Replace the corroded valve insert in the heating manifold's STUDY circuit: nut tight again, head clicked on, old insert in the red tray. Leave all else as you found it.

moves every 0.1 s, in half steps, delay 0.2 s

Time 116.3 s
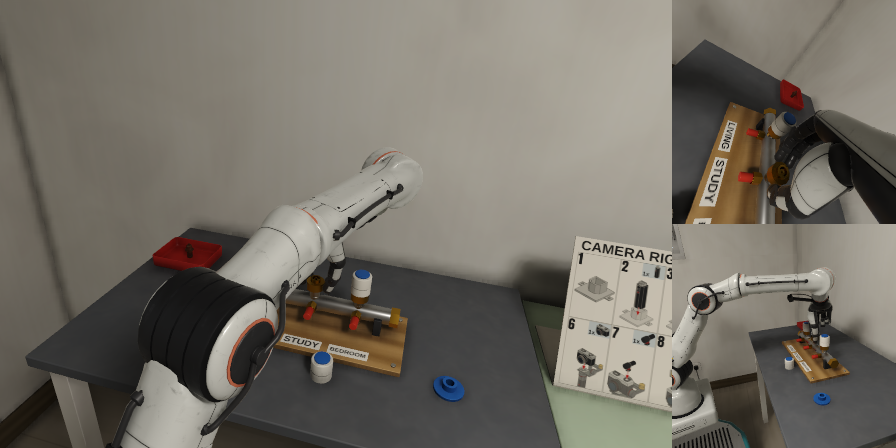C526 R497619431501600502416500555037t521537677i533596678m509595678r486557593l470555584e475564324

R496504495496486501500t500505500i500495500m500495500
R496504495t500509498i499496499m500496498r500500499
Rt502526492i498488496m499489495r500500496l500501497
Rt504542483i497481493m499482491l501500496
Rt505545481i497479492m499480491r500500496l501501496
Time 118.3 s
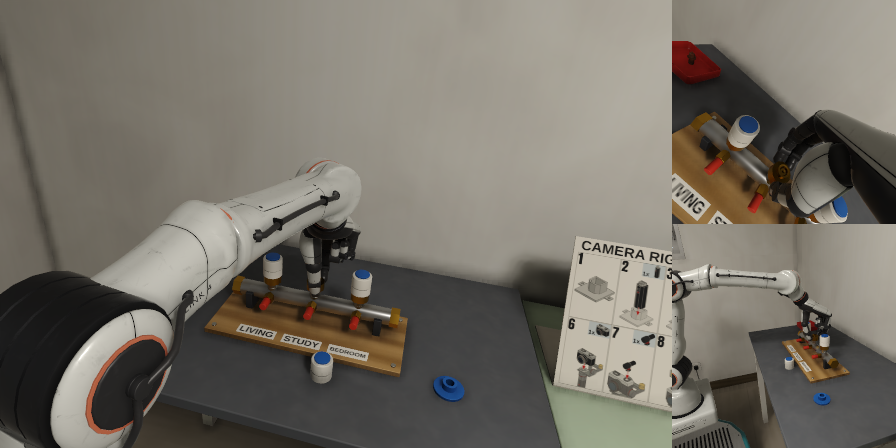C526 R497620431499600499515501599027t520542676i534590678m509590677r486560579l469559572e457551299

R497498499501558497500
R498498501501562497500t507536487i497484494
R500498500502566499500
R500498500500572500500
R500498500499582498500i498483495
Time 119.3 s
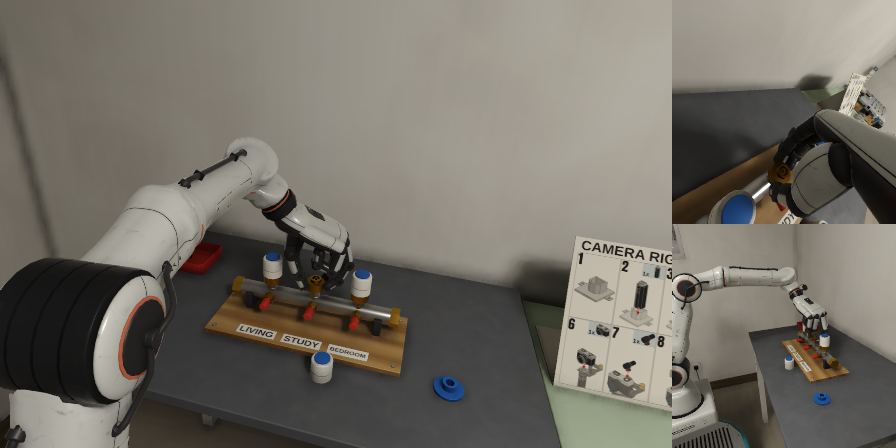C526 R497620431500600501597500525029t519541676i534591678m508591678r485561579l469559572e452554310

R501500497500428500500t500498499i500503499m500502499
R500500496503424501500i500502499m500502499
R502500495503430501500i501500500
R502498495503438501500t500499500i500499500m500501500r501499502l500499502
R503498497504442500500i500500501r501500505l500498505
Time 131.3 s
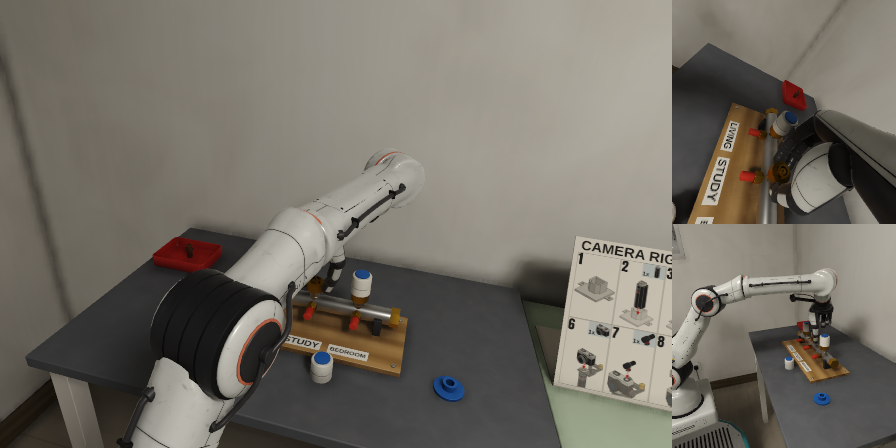C526 R497620431499600498423501564028t520542677i535591678m509591678r486558592l470556582e474563322

R497496497506574498500t506539486i496481494m500484494r500500496l500501497
R497496499504568499500t506537487i496482494m500485494r499501496l500501497
R497496499504562499500t506535488i496483495m500486495r499501496l500501497
R497496499505556496500t507533489i497484495m500487495r500501496l500501497
R497496499503554497500t506531489i497485495m500488495r500501496l500501497
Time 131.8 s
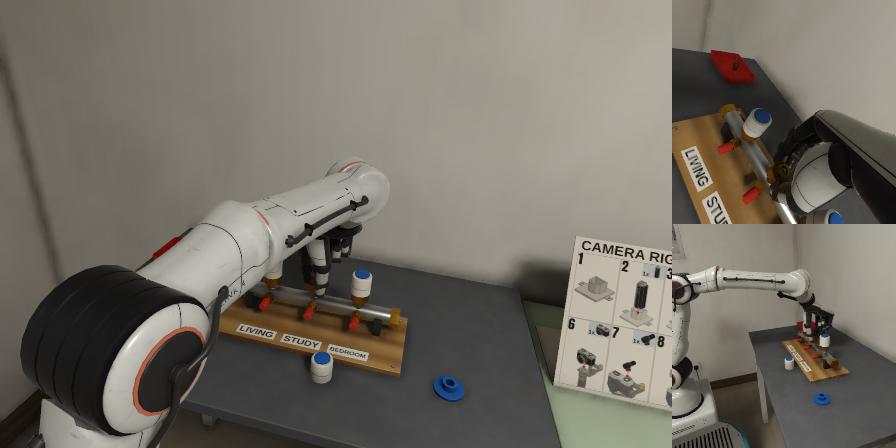C526 R497620431499600499483501599027t520542677i535590678m509590677r486558585l470558577e461552304

R498496501503554497500t506530490l500501497
R498496501501554497500t506529491i497486496m499489496r499502498
R498496501502554499500t506530490m499489495
R498496501502556499500t507531490i497485495r499502499
R498496501501560497500
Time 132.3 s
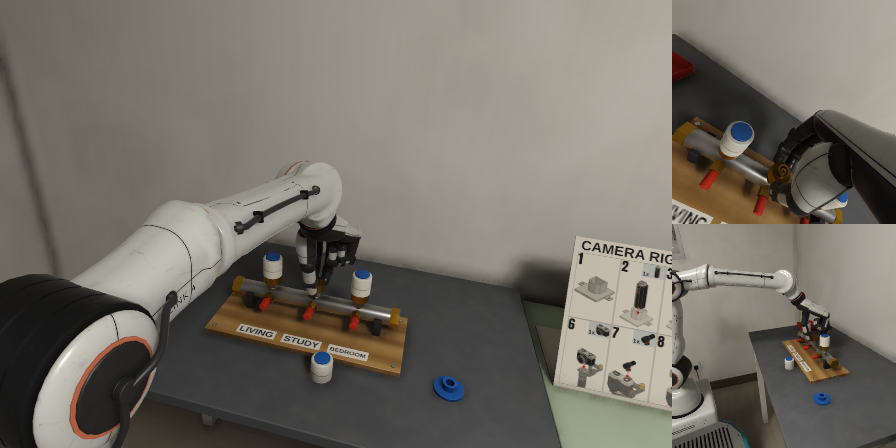C526 R497620431499600499535501594027t520542677i534590678m509590678r486559580l469559572e455550297

R498496501501566497500
R498496501499572498500t506532489i498484495m500488495
R501496502499582498500t507533489
R501496502499570498500t503517496i499491498m500494498
R501496502499542498500t501500500i499500500m499500500
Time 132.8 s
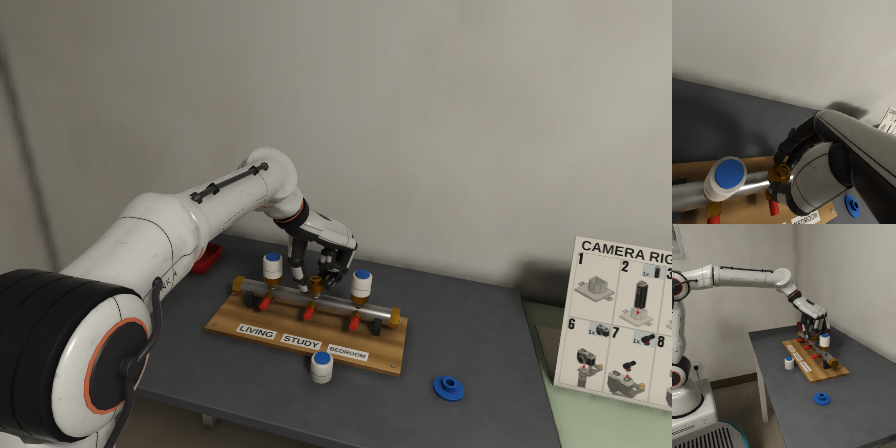C526 R497620430499600500583501556027t521542677i534591678m508590677r485561580l469559572e453551302

R500496500499506498500t500499500i499501500m500501500
R500496500499470498500t501499500i499502500m500501500
R501498497499444498500t501499500i500502500m501502500
R501500497499428498500t500498500i500503500m500502500
R500500496500424500500t500497499i500503500m500503499
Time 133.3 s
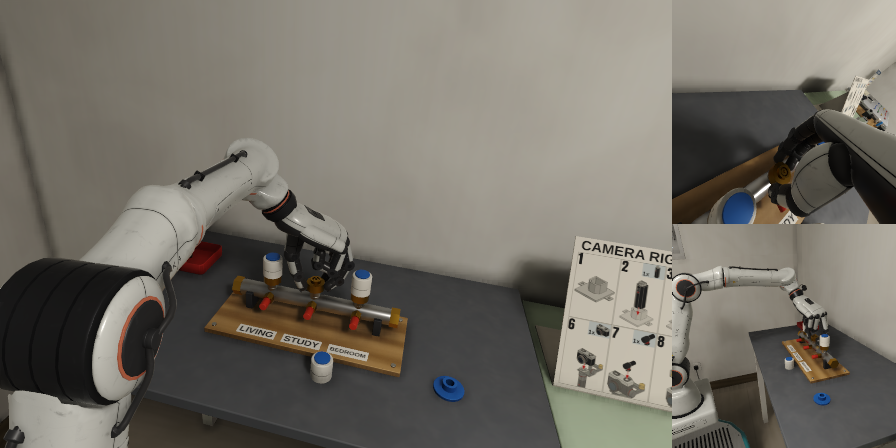C526 R497620431500600500594500535032t520539677i534592678m507592678r485561580l469559572e453553308

R502500495501430502500
R502500495503438501500m500501500r500499502l501498503
R503498497504442500500t501500500m501500500r501495505l500498505
R503500497503444501500r501497509l500497509
R503500497503446501500t500501500m501500500r501499505
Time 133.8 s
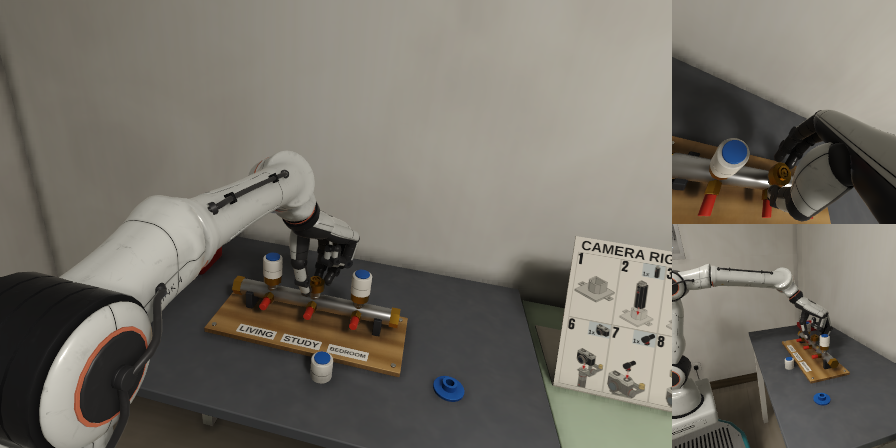C526 R496620431501600498553501585038t521536676i533596678m508595677r485560580l469559572e454550298

R502502495501446502500t500501500r500500504l500500504
R502502495501446502500r500500503l501500502
R501502497501446502500r500498504l501500502
R501502497501442502500r500500503l501500502
R501502497499436503500r500500503l501500502
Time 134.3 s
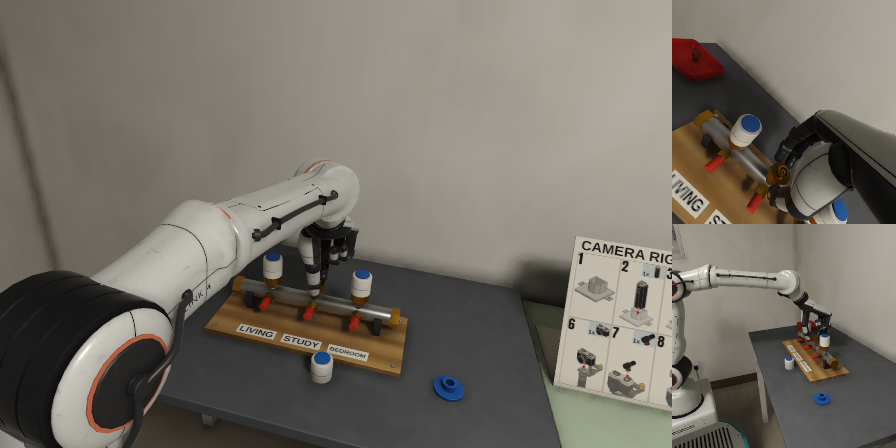C526 R497620431501600499507501600037t521537676i533596678m509595678r486557588l468556581e458551300

R501502497499430503500
R500504496499426503500l501499501
R500504496497422503500
R501504497497422503500
R499504498496430501500r499501501
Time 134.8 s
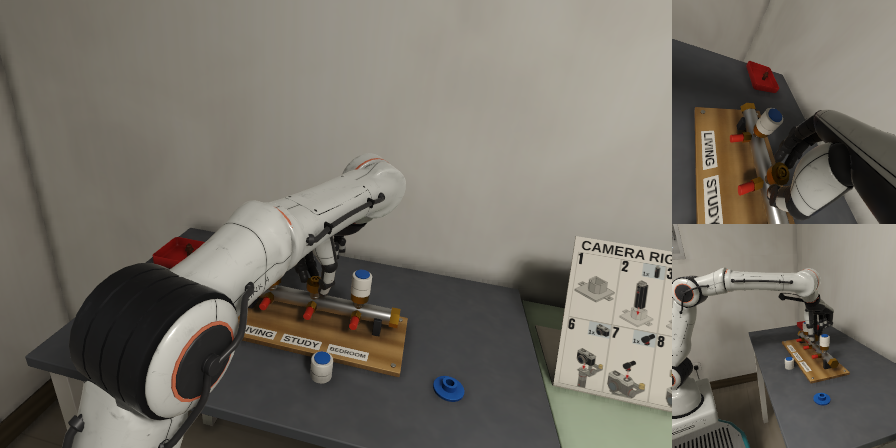C526 R497620431502600501442500582037t521537676i533596678m509595678r486557593l470556584e468557313

R498504494494440502500t500503500i500495499m500497500
R498504494494458502500t500504500i500494499m500496500
R496504495496478501500t500504500i500494500m500496500
R496502495496492501500t500504500i500501500m500496500
R498504494t500499500i500501500m500496500
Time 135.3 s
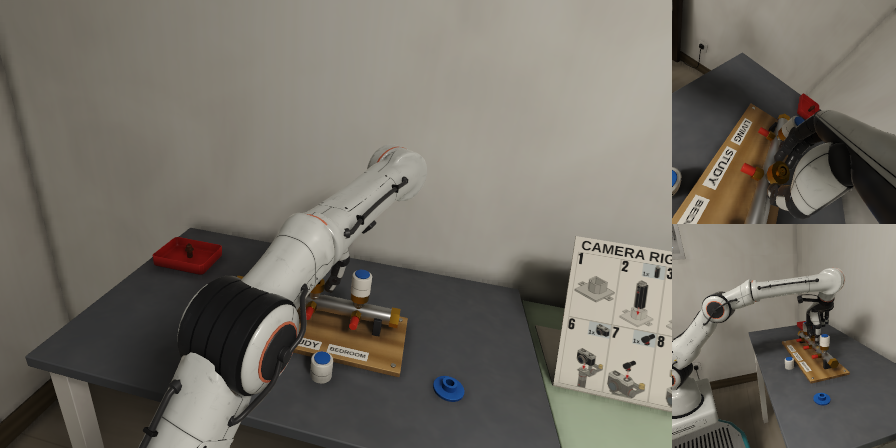C526 R497620431501600501406500534033t521539676i534593678m509593678r486557594l470555584e479572332

Rt501509498i499494498m500497499r500500499
Rt502525493i498485497m500490496r500500496l500501497
R499504496500504500500t504540486i497479494m499483492l501500496
R500502496500524500500t505541484i497479493m499482492r500500496l501501496
R499502496500548500500t505542484m499482492r500500496l501501496
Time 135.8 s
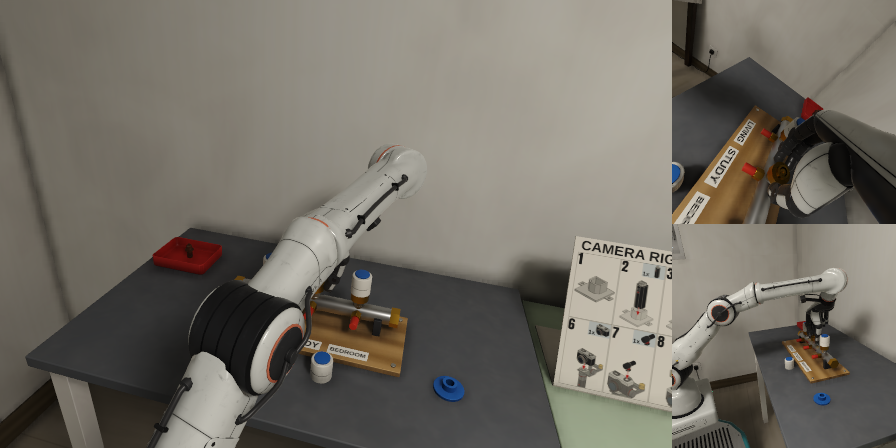C526 R497620431500600500405500531029t521540676i534591678m509590678r486557593l470556584e480574334

R499500496502564499500t504536486i497481493m500484493r500500496
R499500496504572499500t505541484i497479493m500482492r500501496l500501497
R499500496504574500500t505540484i497480493m499483492r500501496l500501497
R499500496506576500500t505538486m499483493r500501496l500501497
R499500496506574498500t505537486i496481494m499484493r500501496l500501497
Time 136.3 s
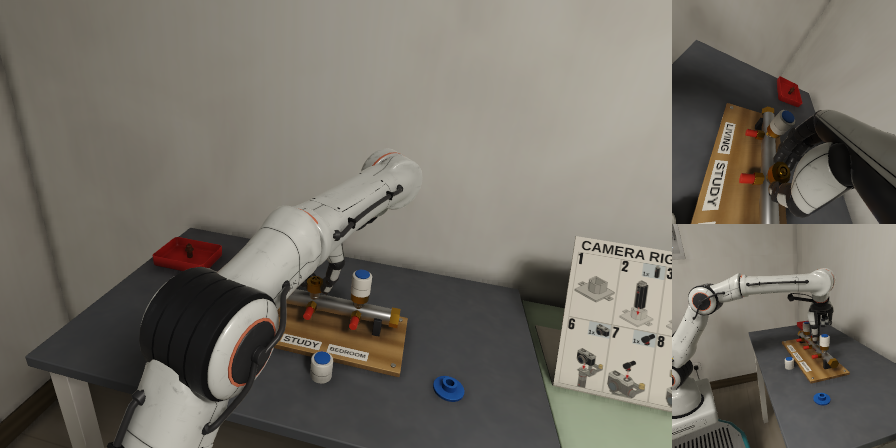C526 R497620431500600498428501570027t521542676i534590678m509590677r486557586l470557578e472562320

R499498496503570497500t505536487i497482494r500501497l500501497
R499498498503566497500t505535488m500485494r500501497
R497498499504560499500t504534488i497482494r499502498l500501498
R497498499504556499500t504533488i497483494m499486494
R497498499503554497500i497484495r499502499
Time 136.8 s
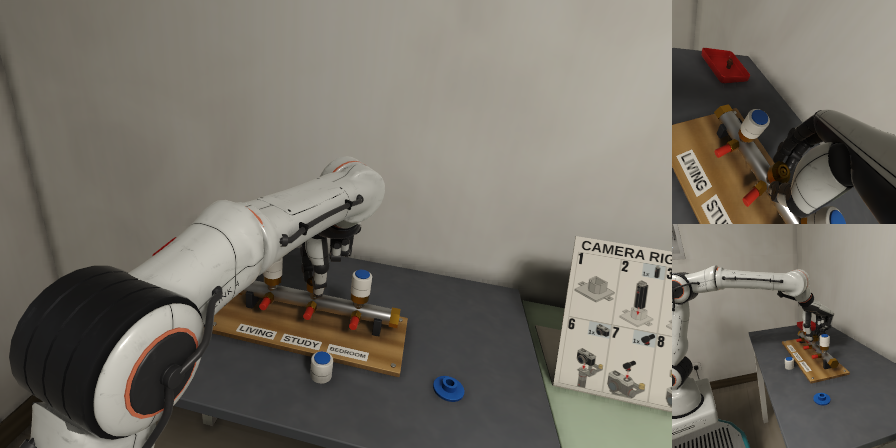C526 R497620431499600499488501599027t521542676i535590678m509590677r486559581l469559573e460552303

R497498499503554497500t504532489
R497498499501552497500t505533488
R497498499501552497500
R498498501502556499500i497483494
R498498501500564500500
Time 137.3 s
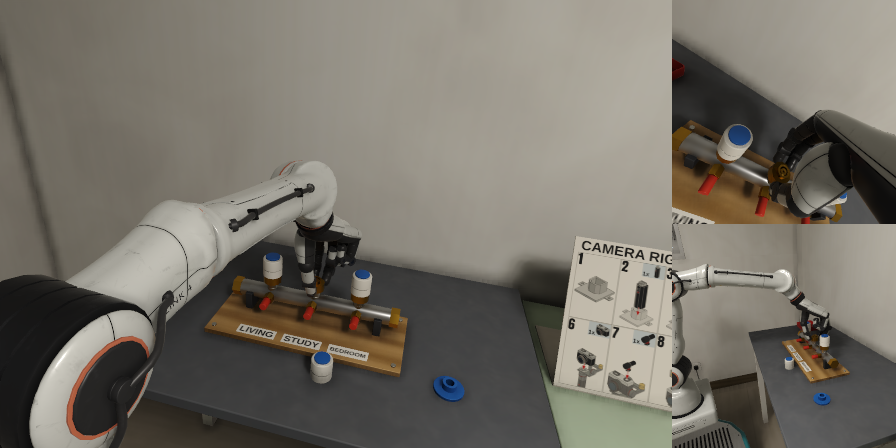C526 R497620431499600500541501591027t520542676i534590678m508590677r485561579l469560572e455550297

R500498500499570498500t506535488i497482494m500485494
R500498500499578498500
R500498500499580498500t504527491i497486496m500488495
R498498501499558498500t501509498i499495499m500496499
R500498500497524499500t500499500i500501500m499500500
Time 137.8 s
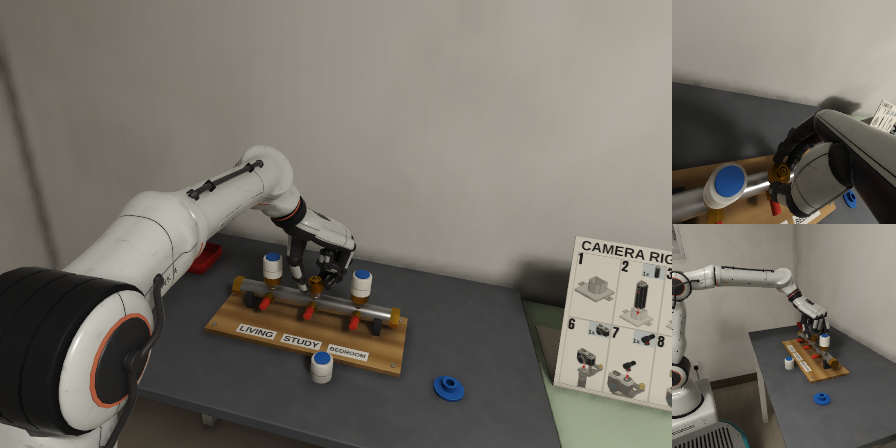C526 R497620431499600501587501549027t521542676i535590678m508590677r485561579l469560572e453551304

R500498500497486499500i500501500m500501500
R500498500499456498500t501499500i500502500m500502500
R501498497500436500500t501499500i500503500
R500500496500424500500t500498499m500503499
R502500495502426499500t499497499
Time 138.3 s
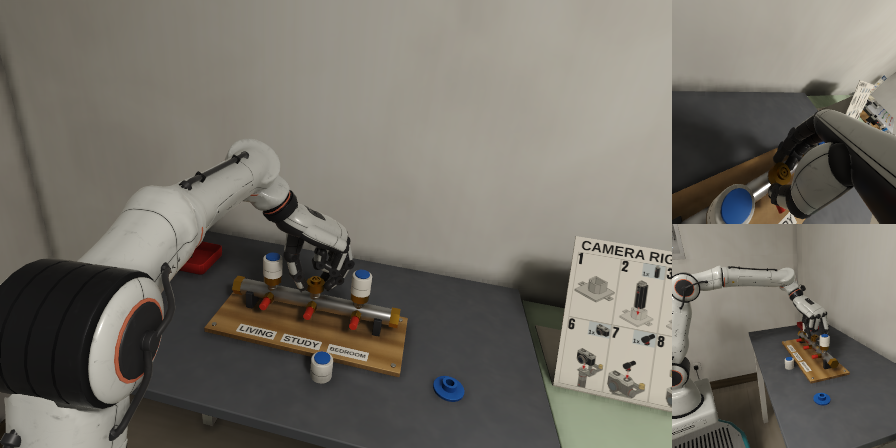C526 R497620431501600500592500540032t521539677i534592678m508592678r485561579l469560572e453553307

R502500495503434501500i500501500
R503498497503440501500t500499501i500501500r500500504l501498504
R503498497503442501500t501501501i499501500m501500501r501498505l500498504
R503500497503446501500r501497510l500497508
R503502497503446501500l500499504
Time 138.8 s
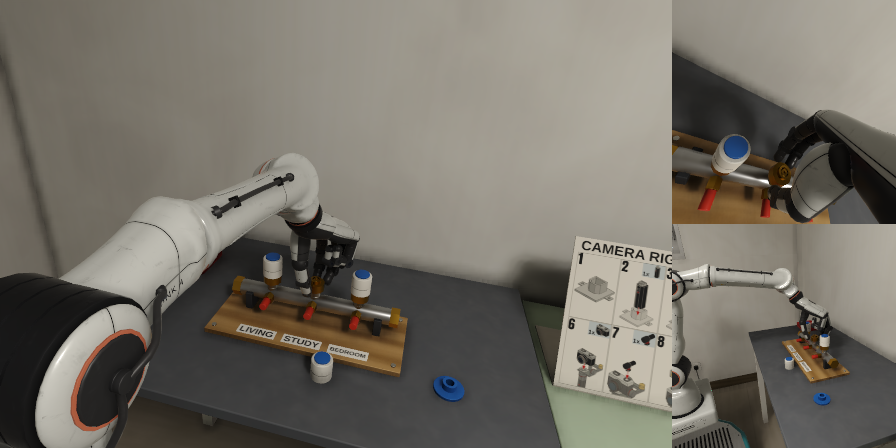C526 R496620431501600499547501588038t520536676i535594678m508595677r485560580l469559573e454550298

R503502497501446502500r499500505
R503500497501446502500r499500503l501500502
R501500497501444502500r500500503
R500502496501440502500l501500502
R500504496499434503500l501500502
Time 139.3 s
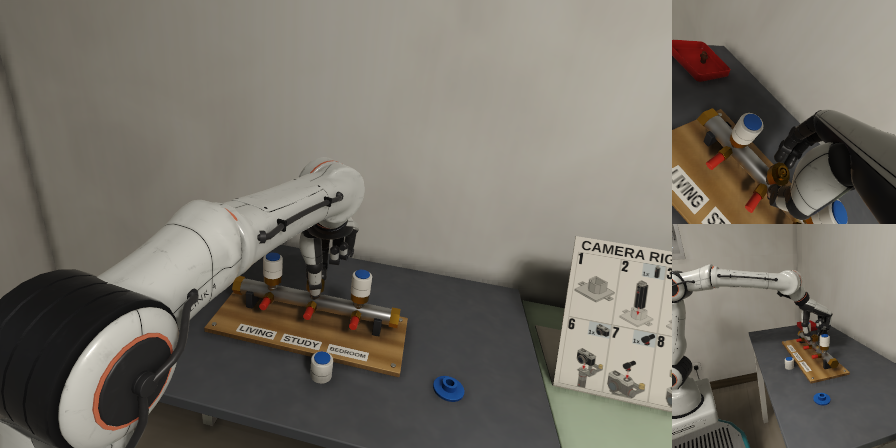C526 R497620431501600500496500600037t521537677i534595678m509595678r486558590l469557579e458551301

R501504497499428503500r500500501l500500502
R501504497497424503500
R501502497496422501500l500499502
R499504498496426501500
R499504496497432503500t500501500i500499500m500499500
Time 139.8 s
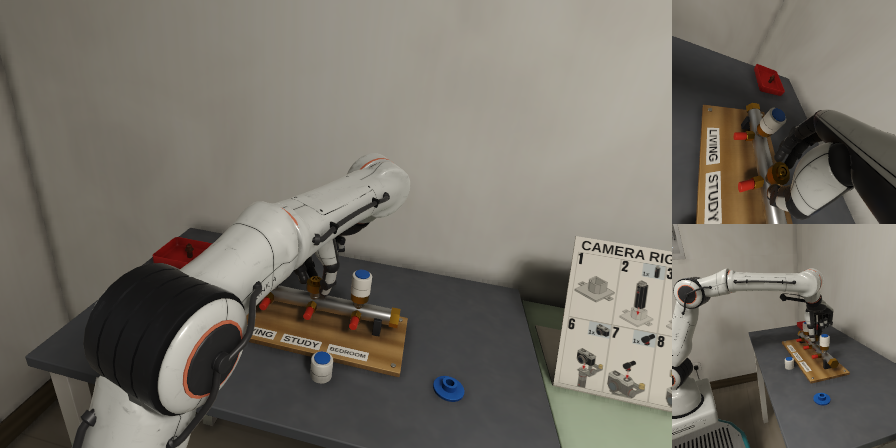C526 R497620431501600501436500577037t521537677i534595678m509595678r486558593l469557583e469558315

R498504494497448503500t500505500i500494500m500495500l501500501
R496504495494470502500
R496502495496500501500t500505500i500499500m500495500
R499502496498532501500t501509498i499494498m500496498l500500499
R500500496499556503500t503526492i498486496m499489495r500500497l500500497
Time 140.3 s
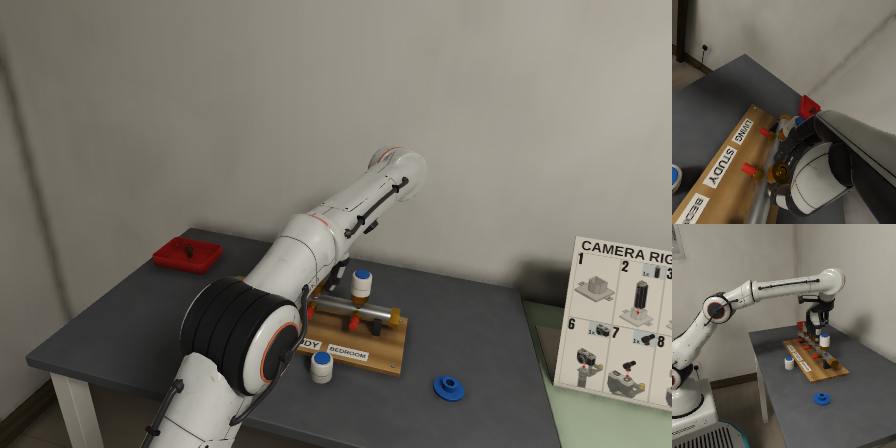C526 R497620431500600501406500533032t521539677i534593679m509592678r486558593l470556585e479572332

R499500496501568502500t505541484i497478493m499481491r500500496l501500496
R499500496503574501500t506544482i497477492m499480491r500500496l501501496
R499498496504578499500t506544482i496476492m499480491r500500496l501501496
R497498497504578499500r500500496l501501496
R497498497504572499500t506542483m499480492r499501496
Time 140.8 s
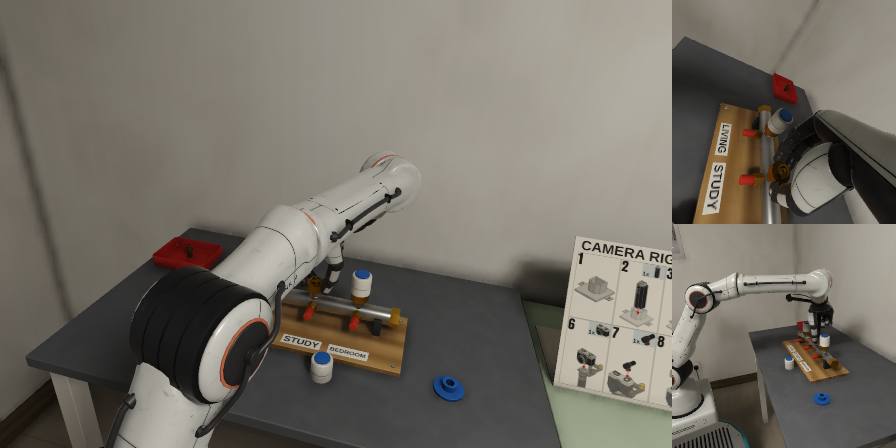C526 R497620431499600499433501574027t521542676i535591678m509590677r486557590l470556581e471560318

R497498497504566499500t505539485i496479493m500482493r499501496l500501497
R497496497506562498500t505537486i497480493m500484493r499501496l500501497
R497496499504558499500t504535487i497481494m500485494r500501496l500501497
R497496499503556497500t504533488m499485494r500501497l500501497
R496496500503554497500t504532489i497482495r500502497
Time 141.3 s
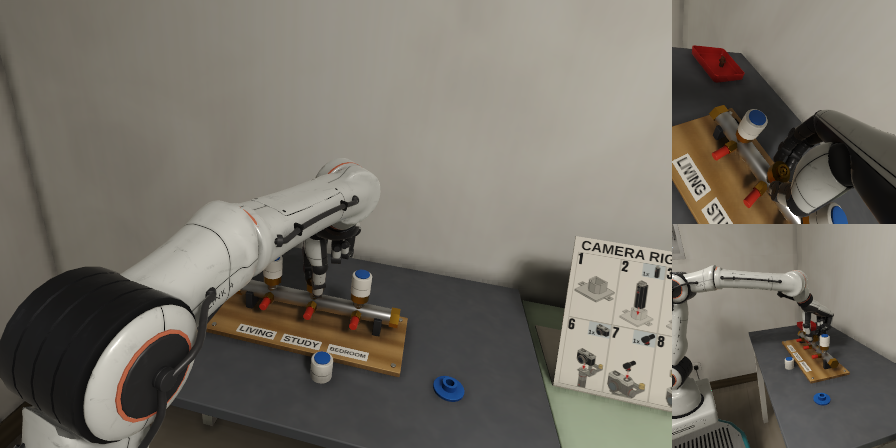C526 R497620431499600499494501600027t521542676i534591678m509590677r486558584l470558576e459552302

R497496499502554499500t504531490i497483495m499486495l500501498
R497496499502554499500m500487495r499502499
R498498501501554497500t505530490i497484495r499502499
R498498501499558498500t505529491m500488495
R498496501500566500500i497485495
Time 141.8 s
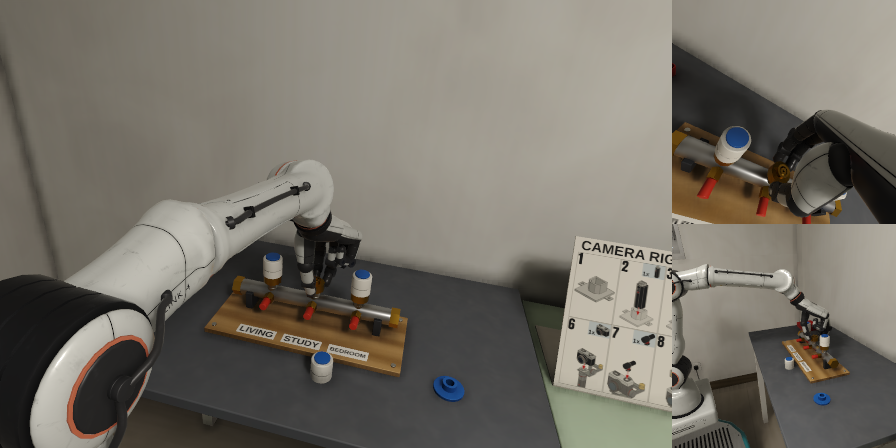C526 R497621431499600500546501589027t520542677i534591678m508590678r486560580l469559572e454550297

R498498501502574499500i497484495
R498498501499582498500t505530490
R498496501499570498500t502515496i499492498m500494498
R498496501499542498500t499500500i501500500m500499500
R498498501499506498500t500499500i500501500m500501500
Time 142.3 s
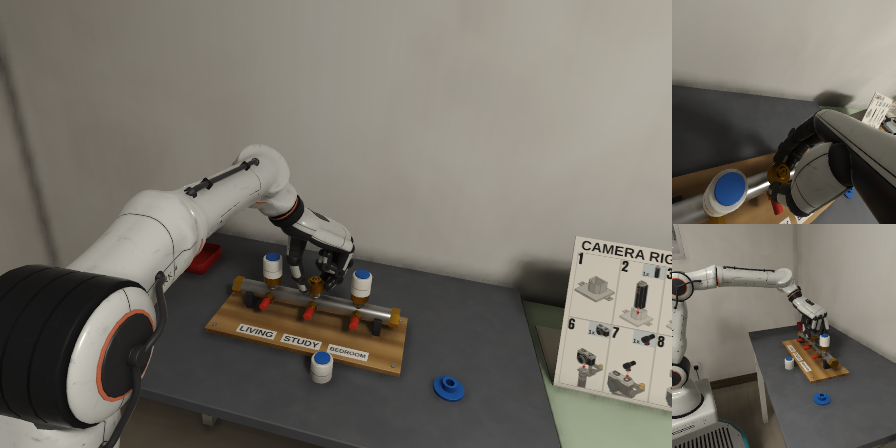C526 R497621430499600500591501542028t521541677i534591678m508590678r485561579l469560572e453552306

R500498500497472499500t501498500i500502500m500501500
R501498497497446499500t502499500i499503500m500502500
R501500497500428500500t501498500i500503500m500502500
R500500496503424501500t500496500i500504500m500504499
R500500496503430501500t500497500
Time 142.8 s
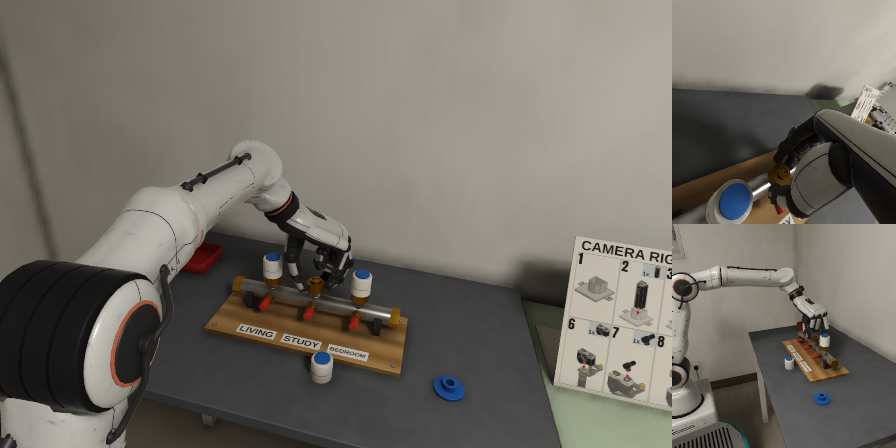C526 R497620431501600499589500546033t520538677i534593679m508592679r485561579l469560572e453552306

R502500495503438501500t500499500i500501500r500499502l500499502
R503500497503442501500t501501500m501500500r501495505l501496504
R503500497503444501500r501499507l500498506
R503500497503446501500t501501500r501499505l501497506
R503500497503448501500t500501500r500502507l501499508
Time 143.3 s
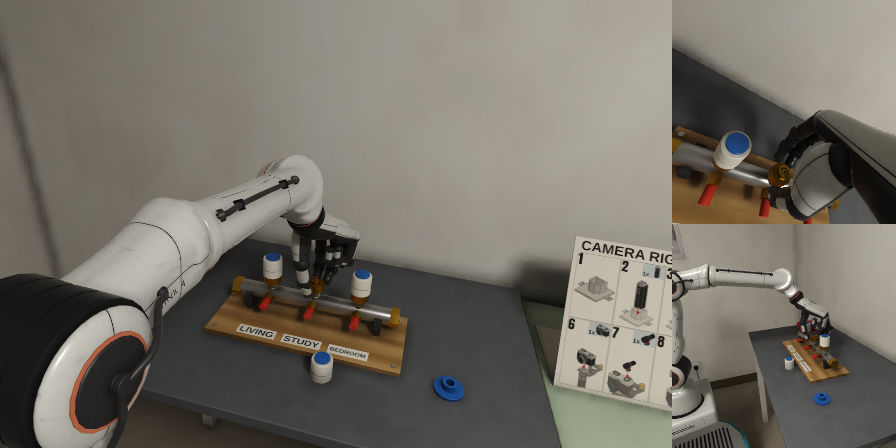C526 R496620431501600499543501590039t521536677i534597679m509596678r486559581l469558574e454550297

R501502497501446502500i500499499r499501505
R500502496501444502500r499500504l500501504
R500502496501442502500r499499502l500500502
R501502497499438503500
R501504497497430503500r500499502
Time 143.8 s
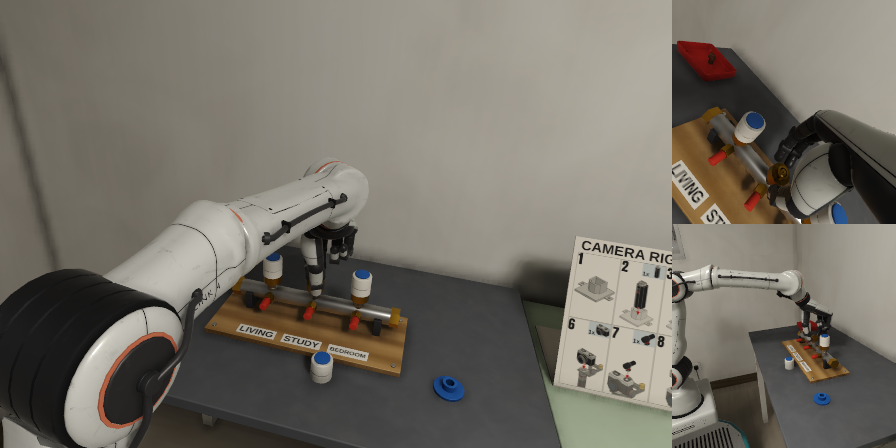C526 R497620431502600500491500600037t521537677i534595678m509596678r486559591l469555584e459551301

R501504497497424503500l501500500
R501504497499422503500r500499502
R500504496497424503500r500499501
R499504496494430502500
R499504496496438501500t500504500i500498500m500497500
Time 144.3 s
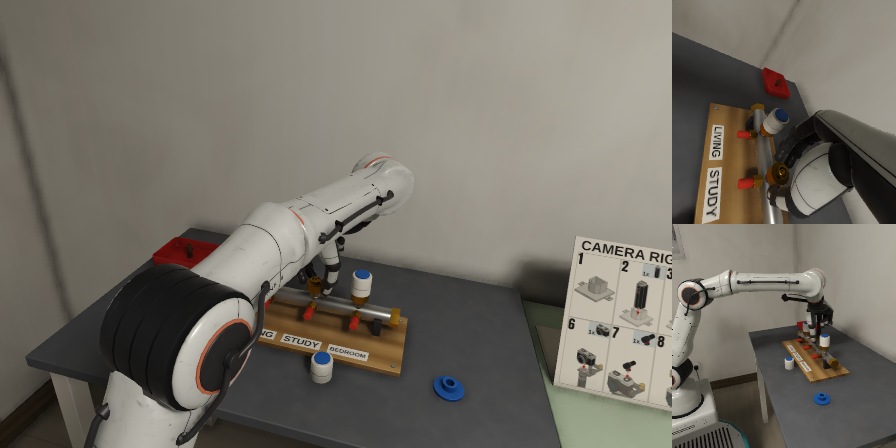C526 R497620431502600501430500571037t521537677i534595678m509596678r486558593l470555585e471560317

R496504495497458503500t500506500i500496500m500495500
R496504495495478504500
Rt500500499i499501500m500499500
R496504495496498501500t501518495i498493498m499493497r500500498l500500498
Rt503535488i497485496m499486494r500500496l501500496
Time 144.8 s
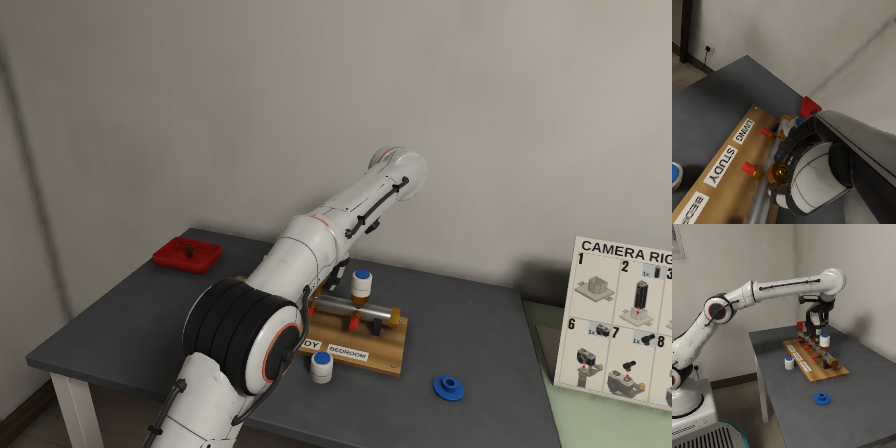C526 R497620431500600502405500531032t521540677i534593678m509592678r486557594l470555585e479573333

Rt505546482i497479493m499480491r500500496
R498502494500506500500t506544482r500500496l501501496
R498500494500526500500t506544482i498479493r500500496l501501496
R496500495500548500500m499480492r500501496
R497500497502562499500r500501496l501501497
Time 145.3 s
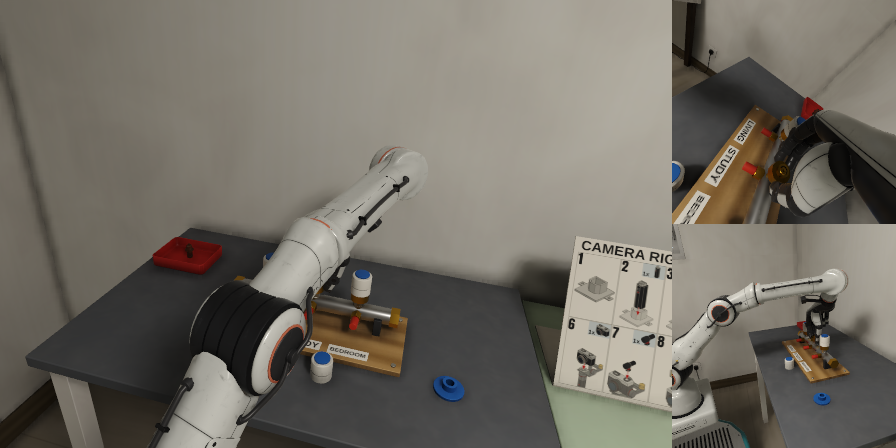C526 R497620431500600500405500532027t520543676i533592677m509591677r486557589l470556580e480574334

R497500497504572499500t508543482r500501496l500501497
R496500495504576500500
R496498495504576500500t508542484i496481494m499483493r500501496l500501497
R497498497504574499500
R495498498504570499500t508540484r500501497l500501498
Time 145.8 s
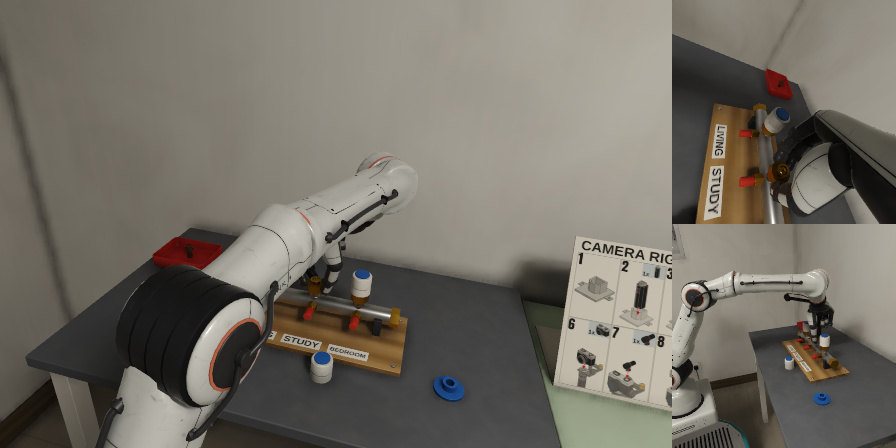C526 R497620431499600499439501579026t519543676i535591677m509590677r486558583l470557575e470559316

R496498500506564498500t508539485i497481494m500484493r499502498l500501499
R496498500503560497500l500501499
R496498500503556497500t507539485i497482494m500485494r499502499
R496498500504554499500t507538486m500486494r500502499
R496496501504554499500
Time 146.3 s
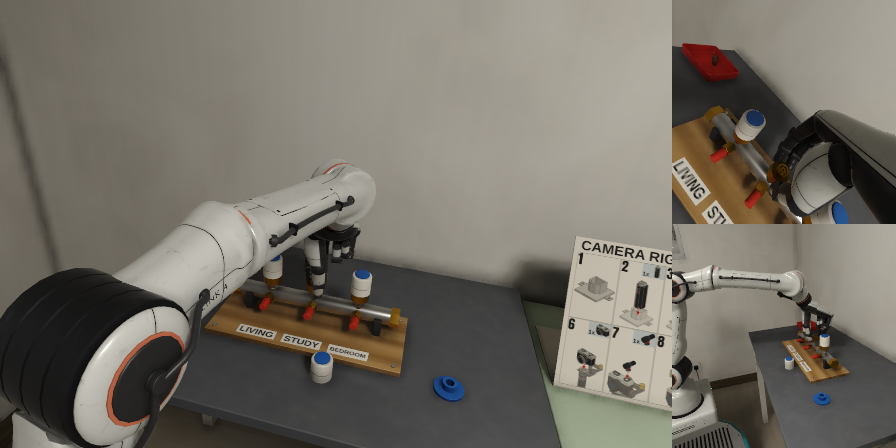C526 R497621431499600499499501600027t520542676i534592677m508589677r486560580l469559572e459551301

R496496501502554499500
R496498501502554499500
R496498501501558497500
R496496501501564497500
R497496503502568499500
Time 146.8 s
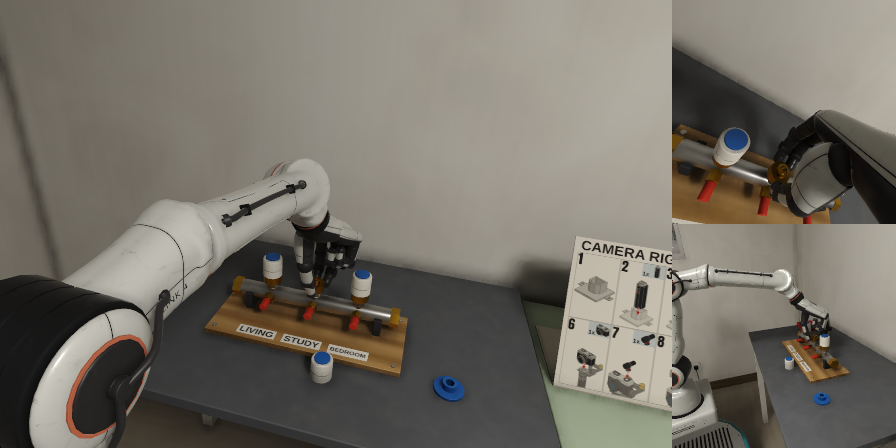C526 R497621430499600500550501587027t519542676i534592677m508590677r486561579l469559572e454550297

R499498503500576500500
R499498503499580498500t507529491i497487496m500489496
R499496503499558498500t502510498i499495499m500496499
R499496503499526498500t500499500i500501500m500501500
R501498502499488498500
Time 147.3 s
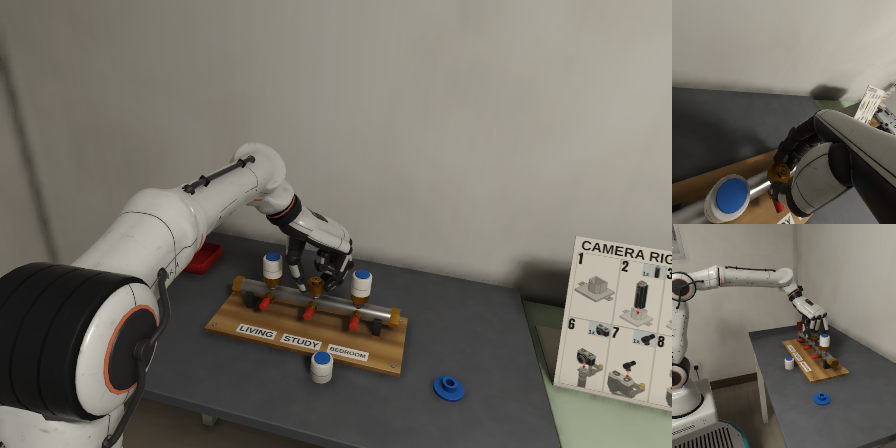C526 R497621430499600500593501536027t519542676i534592677m508590677r486561579l469559572e453553307

R501498502499456498500t501499500i500502500m500502500
R502498499500434500500t501499500i500503500
R500500496500424500500t501498499m500503499
R502500495502426499500i500501500
R502498495503434501500i500499500
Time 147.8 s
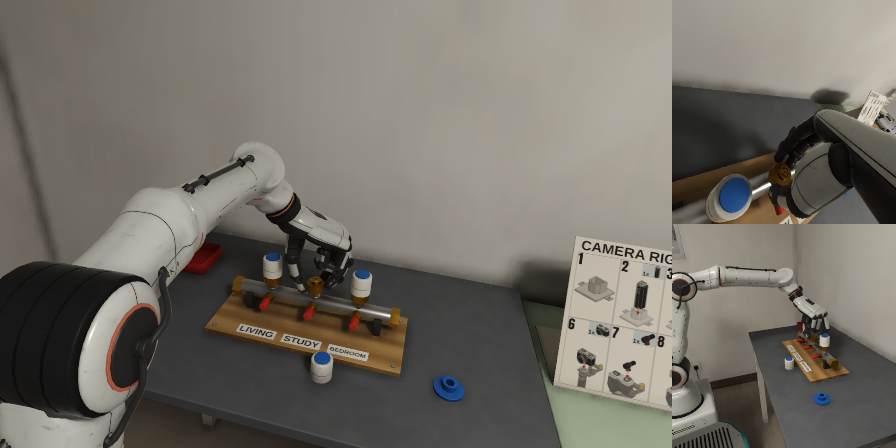C526 R496621431500600499585500552033t519539677i534594678m508593678r486561579l469559572e453552304

R502498495503440501500i500498500m500499500
R503498497504444500500t501499501i500499500m500499501r500498503l501498503
R503500497503446501500m501500501r500498505l500498505
R503500497503448501500t501500501i500501501r500497510l501496506
R503502497501448502500t501501500i500501500l501498507
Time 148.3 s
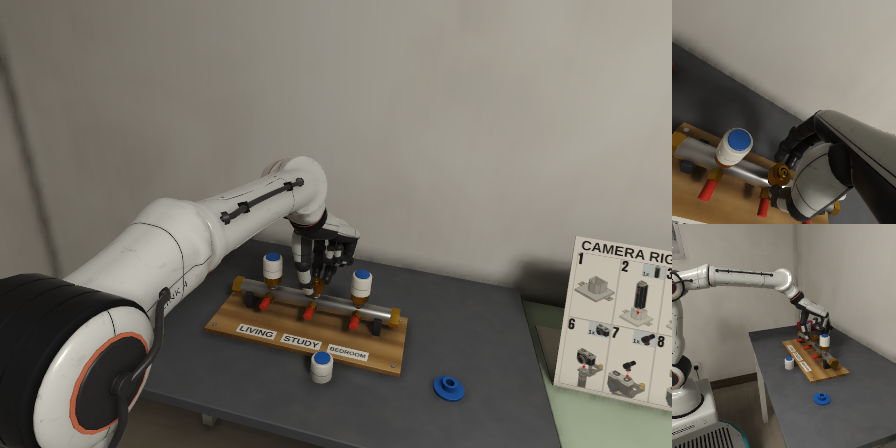C526 R496620431501600499537501593036t519537676i534594678m508594677r486561580l469559573e455550297

R502502495501446502500t501501500m500501500r500500505l501500505
R501502497501444504500r500500503l500501504
R501502497499438503500r500500503l500500503
R503504497499432503500
R500504496499428503500r500499502
